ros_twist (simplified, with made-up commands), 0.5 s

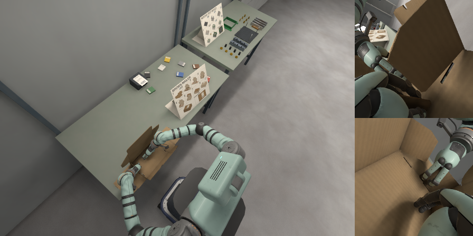R 489 -21 792, 15 1 -99, 9 100 3, 81, tips 12 -11 101, 18 89 104, 3 90 105. L 486 117 797, 30 -3 -95, 1 100 -3, 0, tips 14 -34 104, 21 -43 101, 3 -44 98. Base. Camera 203 233 2045, 22 -44 -87, -78 -61 11

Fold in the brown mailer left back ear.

right_twist: {linear: {x: 0.000, y: 0.000, z: 0.000}, angular: {x: 0.00, y: 0.00, z: 0.00}}
right_gripper: {position: 0.081}
right_thumb: {thumb_x: -0.011, thumb_y: -0.039, thumb_z: -0.016}
right_index: {index_x: 0.000, index_y: 0.030, index_z: -0.019}
right_middle: {middle_x: -0.001, middle_y: 0.032, middle_z: -0.015}
left_twist: {linear: {x: 0.000, y: 0.000, z: 0.000}, angular: {x: 0.00, y: 0.00, z: 0.00}}
left_gripper: {position: 0.000}
left_thumb: {thumb_x: 0.000, thumb_y: 0.000, thumb_z: 0.000}
left_index: {index_x: 0.000, index_y: 0.000, index_z: 0.000}
left_middle: {middle_x: 0.000, middle_y: 0.000, middle_z: 0.000}
cmd_vel: {linear: {x: 0.000, y: 0.000}, angular: {z: 0.000}}
